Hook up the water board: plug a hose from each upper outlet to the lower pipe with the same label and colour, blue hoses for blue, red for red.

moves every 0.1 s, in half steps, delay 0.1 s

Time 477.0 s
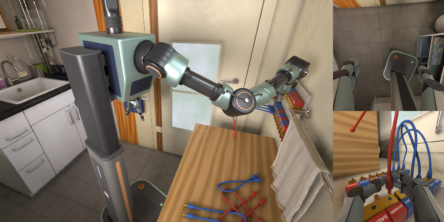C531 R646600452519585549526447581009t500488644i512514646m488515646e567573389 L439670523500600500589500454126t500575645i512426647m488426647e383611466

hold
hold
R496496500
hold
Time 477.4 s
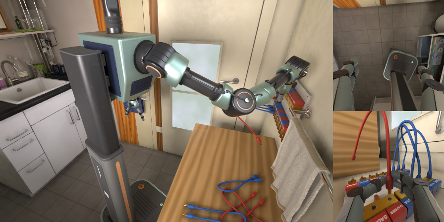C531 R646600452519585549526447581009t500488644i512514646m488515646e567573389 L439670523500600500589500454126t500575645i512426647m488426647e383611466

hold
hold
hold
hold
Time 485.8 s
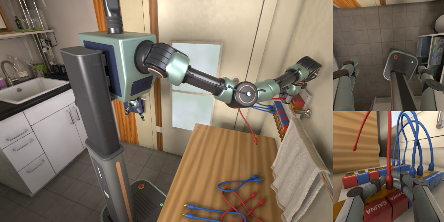C531 R655600449518585550526447581009t500488644i512513646m488515646e570568396 L439670523500600500589500454126t500575645i512426647m488426647e383611466

Rt500490501i500509500m500507500
Rt500485502i500512501m500510501
R496494498t500484502i500514501m500512501
Rt500491502i500508501m500507501
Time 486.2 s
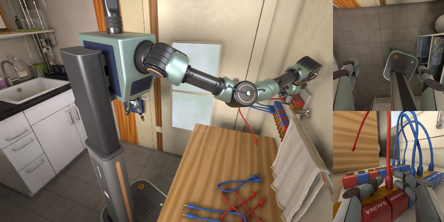C531 R654600449517585550527447581031t500475645i512523647m488524647e570568396 L439670523500600500589500454126t500575645i512426647m488426647e383611466

R495492496t500498500i500503500
R491486493t500501500
R488476488m500499500
R486468485
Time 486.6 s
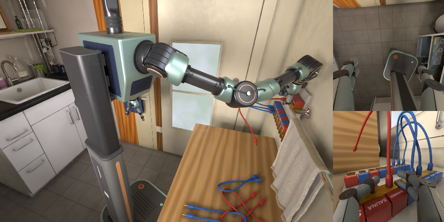C531 R654598448518585550527447581037t500473645i512526647m488527647e570568395 L439670523500600500589500454126t500575645i512426647m488426647e383611466

R483464482
R474456480497502502500
R460452484491508505500
R439464499482518508500
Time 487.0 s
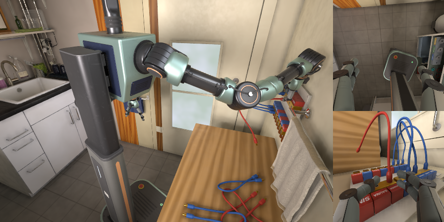C531 R649589444517587547529450582036t500473645i512526647m488526647e570566388 L439670523500600500589500454126t500575645i512426647m488426647e383611466

R419486520477524512500
R403504541481524511500
R400516550489520509500
R394526553500510507500
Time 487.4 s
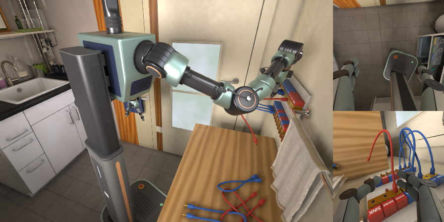C531 R634589449518593533544462582036t500473645i512526647m488526647e568571388 L439670523500600500589500454126t500575645i512426647m488426647e383611466

R393530552510502508500
R390534546518498510500
R393538543521500511500
R399544537524508513500
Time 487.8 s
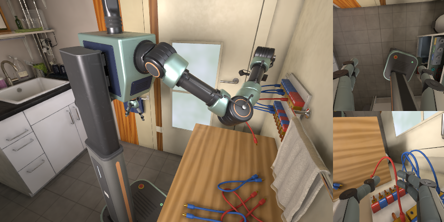C531 R609597461513590540549459577036t500473645i512526647m488526647e561579379 L439670523500600500589500454126t500575645i512426647m488426647e383611466

R407550532529520513500
R432550522533534513500
R453552514536542514500
R470560504540538520500
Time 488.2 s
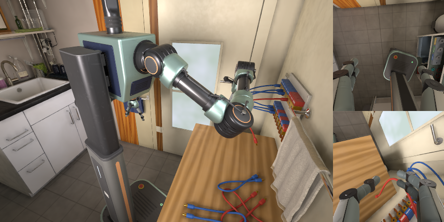C531 R595606466515583554564450558036t500473645i512526647m488526647e555577367 L439670523500600500589500454126t500575645i512426647m488426647e383611466

R479572492540530528500
R497584472536522532500
R517590450532520534500
R544582432527522526500
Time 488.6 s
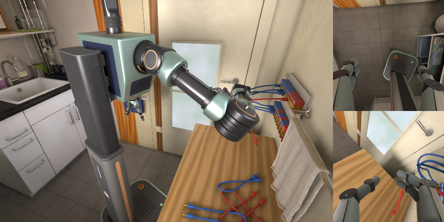C531 R593624462512568573585455528036t500473645i512526647m488526647e550566351 L439670523500600500589500454126t500575645i512426647m488426647e383611466

R562570424521526516500
R571560423513528506500
R572554422508530502500
R572552422506530499500
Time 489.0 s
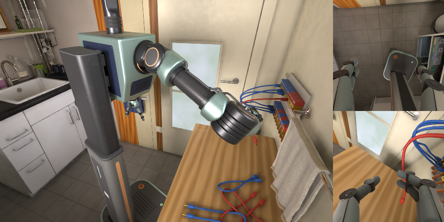C531 R606637448520561577591460508036t500473645i512526647m488526647e548566349 L439670523500600500589500454126t500575645i512426647m488426647e383611466

R569550424504530495500
R561552438501526495500
R551556453500522496500
R532546483497514499500
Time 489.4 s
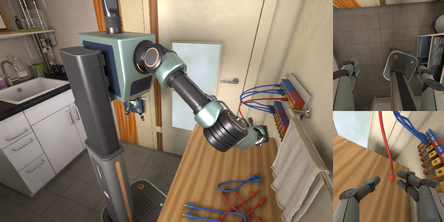C531 R620648434536558573590458489036t500473645i512526647m488526647e543574349 L439670523500600500589500454126t500575645i512426647m488426647e383611466

R517532501497508502500
R505514509
hold
hold
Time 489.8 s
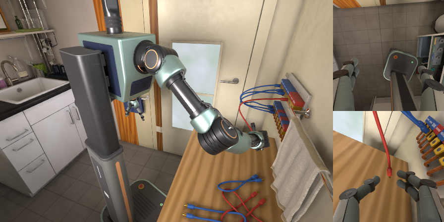C531 R624654433539559570590458486036t500473645i512526647m488526647e541583355 L439670523500600500589500454126t500575645i512426647m488426647e383611466

hold
R504506507
R512516516502500499500
R516524523503502501500
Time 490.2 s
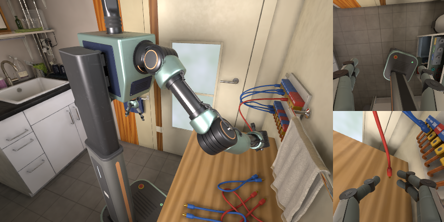C531 R625656434539559571590458485036t500473645i512526647m488526647e540587358 L439670522500600500589500454126t500575645i512426647m488426647e383611466

R515524526
R515524529503500501500
R514524527503500501500
R513522525
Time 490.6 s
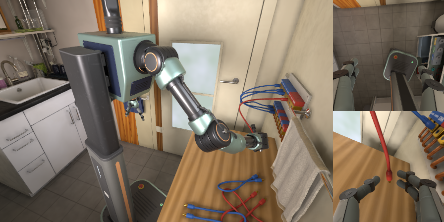C531 R629662440539558572590459484036t500473645i512526647m488526647e541594368 L439670523500600500589500454126t500575645i512426647m488426647e383611466

R512518523
R510514520
R506510515
R502504508
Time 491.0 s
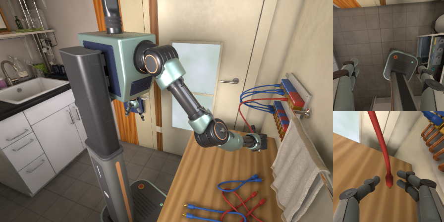C531 R631666444539558572590459484036t500473645i512526647m488526647e542597376 L439670523500600500589500454126t500575645i512426647m488426647e383611466

hold
hold
hold
R499494498t500505500i500495500m500495500
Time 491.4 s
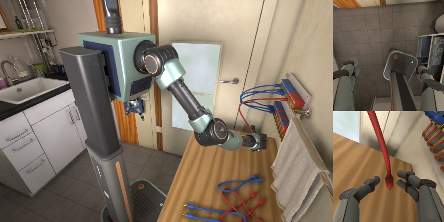C531 R631666445539558572590459484036t500473645i512526647m488526647e542597376 L439670523500600500589500454126t500575645i512426647m488426647e383611466

R500492496501498497500
Rt500505500i500495500m500495500
Rt500505500i500495500m500495500
Rt500505500i500495500m500495500
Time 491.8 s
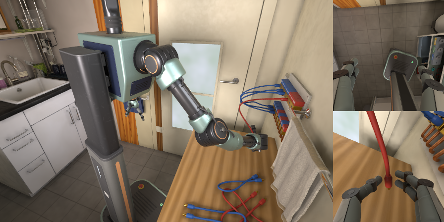C531 R632665444539557572590458485026t500478645i512522647m488521647e542597376 L439670523500600500589500454126t500575645i512426647m488426647e383611466

Rt500505500i500495500m500495500
Rt500505500i500495500m500494500
Rt500505500i500495500m500494500
Rt500501500i500495500m500499500
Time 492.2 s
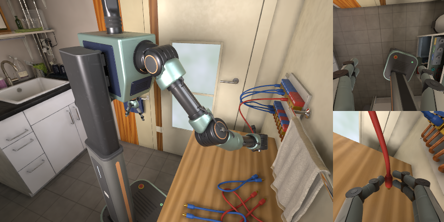C531 R632665444539557572590458484014t500484646i512515647m488515647e542597376 L439670523500600500589500454126t500575645i512426647m488426647e383611466

Rt500499500i500495500
Rt500507497i500496498m500493497
Rt500522490i500487494m500482493
Rt500529485i500482491m500478490
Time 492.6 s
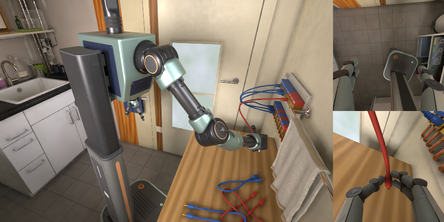C531 R632665444539557572590458484011t500485645i512512646m488514647e542597376 L439670523500600500589500454126t500575645i512426647m488426647e383611466

Rt500527486
Ri500481491m500478490
hold
hold
R502488511494494490500
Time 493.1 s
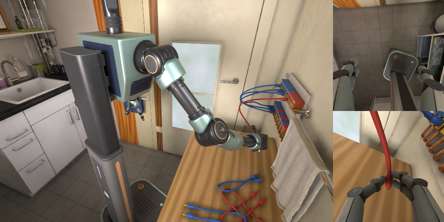C531 R632665444539557572590458484010t500486645i512512646m488514647e542597376 L439670523500600500589500454126t500575645i512426647m488426647e383611466

R505478525485488479500
R507468540478482467500
R509462546473478458500
R512452551470476453500
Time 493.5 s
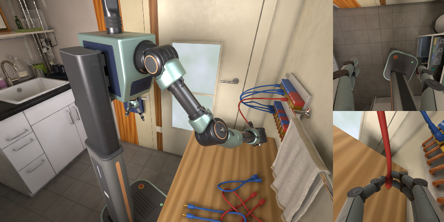C531 R634660451543559568580440502010t500486645i512512646m488514647e542597377 L439670523500600500589500454126t500575645i512426647m488426647e383611466

R514442555468474449500
R515442556466476450500
R517444560465478449500
R520450558467478448500
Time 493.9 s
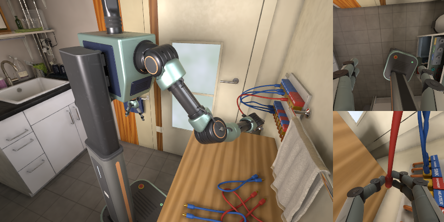C531 R637650461551558563556422527010t500486645i512512646m488514647e542598380 L439670523500600500589500454126t500575645i512426647m488426647e383611466

R525452555467480448500
R535458544470484453500
R544462534473486458500
R549472515483490471500
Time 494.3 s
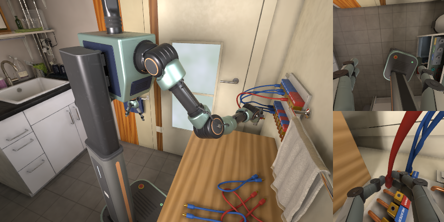C531 R645640472563552558518418554010t500486645i512512646m488514647e544600392 L439670523500600500589500454126t500575645i512426647m488426647e383611466

R544482500491496485500
R526492494496500493500
hold
hold
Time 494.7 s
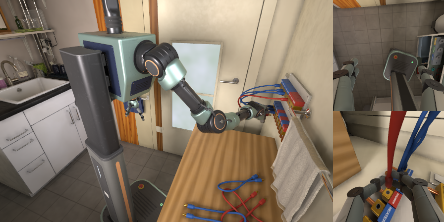C531 R652639472566550557511419558010t500486645i512512646m488514647e547599396 L439670523500600500589500454126t500575645i512426647m488426647e383611466

R497496499
R499496498
R507496496501500502500
R516496493502500503500
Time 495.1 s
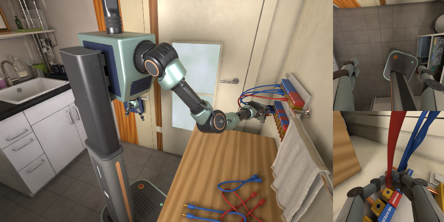C531 R652638472565550557512419557010t500486645i512512646m488514647e547598396 L439670523500600500589500454126t500575645i512426647m488426647e383611466

R520494490503500505500
R518494492503500505500
R516496493
R515496494501502502500
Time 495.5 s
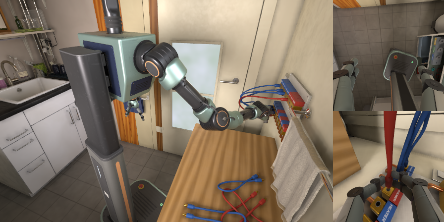C531 R656638470564551558514418556010t500486645i512512646m488514647e550596397 L439670523500600500589500454126t500575645i512426647m488426647e383611466

R515498494500502500500
R515496494499502498500
R516498493
R524496490499502498500t500528484i500479490m500476489
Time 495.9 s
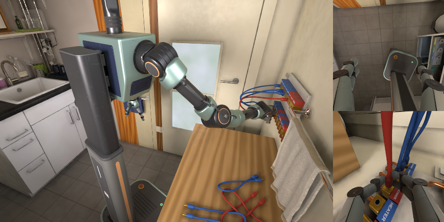C531 R660638469564551558515418556010t500486645i512512646m488514647e553594400 L438670523500600500589500454126t500575645i512426647m488426647e383611466

R526498489t500531481i500476488m500473487
R528496488t500534478i500474486m500470485
R530496487
R528496488501504497500
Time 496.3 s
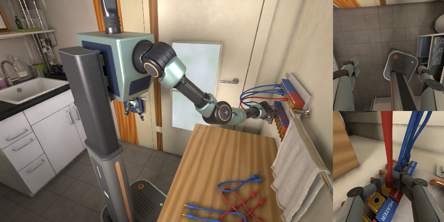C531 R662638469564551558515418556009t500487644i512512646m488514646e554592402 L438671523500600500589500454126t500575645i512426647m488426647e383611466

R528496488t500533479
R526496489
R515496494499502498500
R502496496499500498500
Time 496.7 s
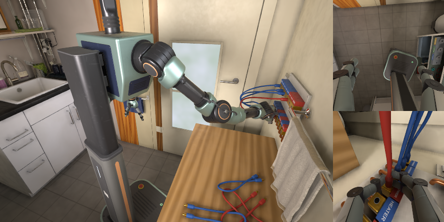C531 R662638469564551557515418556009t500487644i512512646m488514647e555592403 L437671523501600500589500454126t500575645i512426647m488426647e383611466

R495496499500498500500
R490494499
R490494499
hold
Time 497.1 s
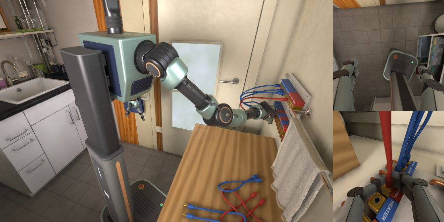C531 R662638468564551558515418556009t500487644i512512646m488514647e553593400 L439670523500600500589500454126t500575645i512426647m488426647e383611466

hold
R495496499m500471485
R497496499t500523487i500483492m500480490
Rt500503497i500500498m500497497
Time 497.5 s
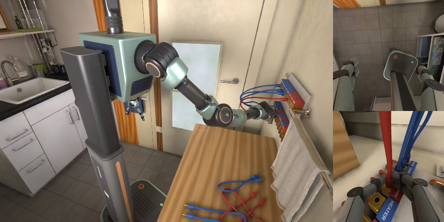C531 R662638468564551558515418556009t500487644i512512646m488514647e553593400 L439670523500600500589500454126t500575645i512426647m488426647e383611466

R497496499t500488501i500512501m500510500
Rt500486501i500514501m500512500
Rt500485501i500514501m500513500
R493494497t500493500i500507500m500506500
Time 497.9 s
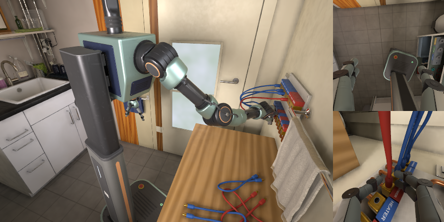C531 R661638468564551558515418556033t500474645i512524646m488525646e553593401 L439670523500600500589500454126t500575645i512426647m488426647e383611466

R492492495t500499500i500502500
R489490490i500499500m500499500
R484486484
R477482481
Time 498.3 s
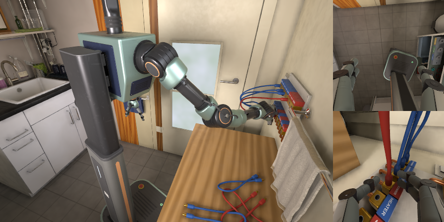C531 R660637467564551558515418556037t500473645i512526646m488527646e553593399 L439670523500600500589500454126t500575645i512426647m488426647e383611466

R471478475
R468476466498498501500
R465480456492494502500
R452492443479484503500
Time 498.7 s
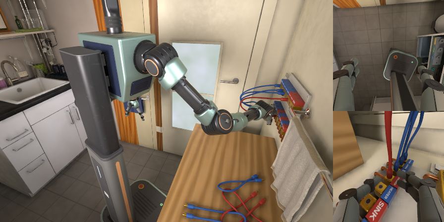C531 R654633460563553557514420558036t500473645i512526646m488526646e550594384 L439670523500600500589500454126t500575645i512426647m488426647e383611466

R440508431464474505500
R436520427456466508500
R438528430452462510500
R436534431455458510500
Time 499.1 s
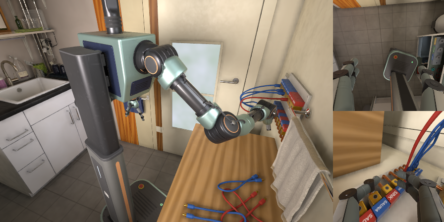C531 R641637446548571551503440580036t500473645i512526646m488526646e550586369 L439670522500600500589500454126t500575645i512426647m488426647e383611466

R432538429455456510500
R429538428457456509500
R427540427457456507500
R424538427458454508500
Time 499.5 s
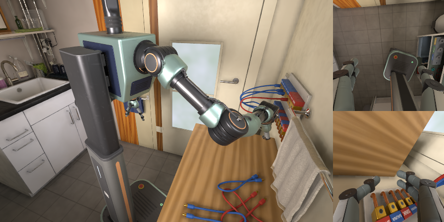C531 R629645433531586540482464591036t500473645i512526646m488526646e550580361 L439670523500600500589500454126t500575645i512426647m488426647e383611466

R424538427459452510500
R426534426461452512500
R427534427462454514500
R431530434465458512500
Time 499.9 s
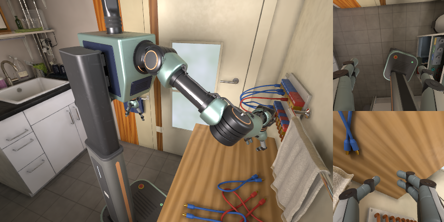C531 R611654415512598519450490586036t500473645i512526646m488526646e549572353 L439670523500600500589500454126t500575645i512426647m488426647e383611466

R439528441471464510500
R451520452479472508500
R462516464482478506500
R477508481490488503500
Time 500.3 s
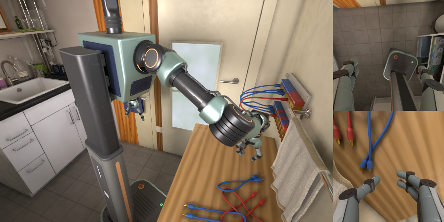C531 R601659405503600504432500574036t500473645i512526646m488526646e547570350 L439670523500600500589500454126t500575645i512426647m488426647e383611466

hold
hold
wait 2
B500500499
B497501489
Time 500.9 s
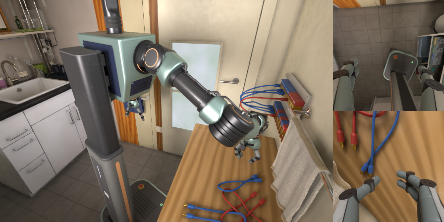C531 R600660404503600502431500572036t500473645i512526646m488526646e547570350 L439670523500600500589500454126t500575645i512426647m488426647e383611466

B492503472
R496496498 B487505457
B486506452
B488505459
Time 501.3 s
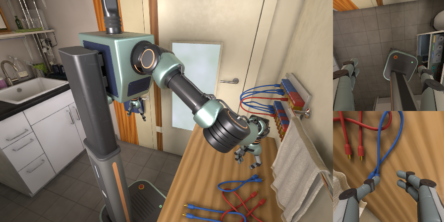C531 R595660392502600502436500577036t500473645i512526646m488526646e539570342 L443671522500600500585500448126t500575645i512426647m488426647e383611468

B494503477
hold
hold
hold
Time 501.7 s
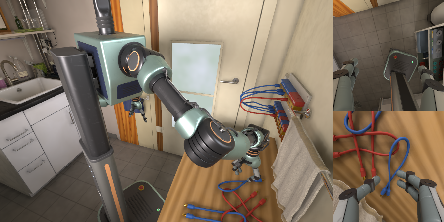C531 R587659377503600502443500582036t500473645i512526646m488526646e528570333 L446670519500600501581500441126t500575645i512426647m488426647e383611471

hold
hold
hold
hold
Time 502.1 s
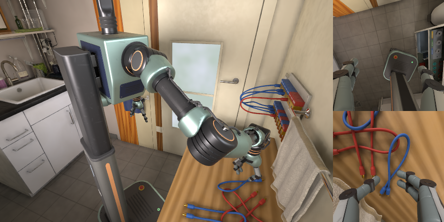C531 R589660379503600502442500582036t500473645i512526646m488526646e529570333 L447670520500600500581500442126t500575645i512426647m488426647e383611471

hold
hold
hold
R496514498
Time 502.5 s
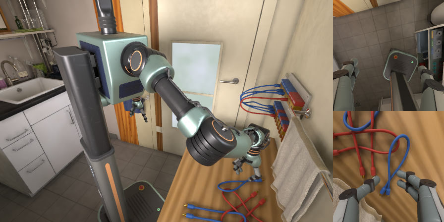C531 R589660378503600502442500582036t500473645i512526646m488526646e529570333 L446670519500600500581500442126t500575645i512426647m488426647e383611471

R494530494500502500500
R492538495
R493532497
R496520500
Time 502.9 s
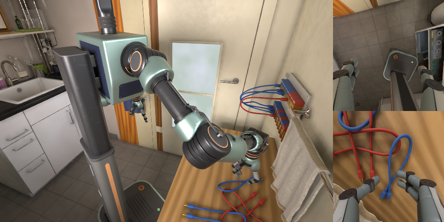C531 R588665377503600502443500582036t500473645i512526646m488526646e526576335 L446670519500600500581500442126t500575645i512426647m488426647e383611471

hold
hold
hold
R497512502t500504500i500496500m500496500
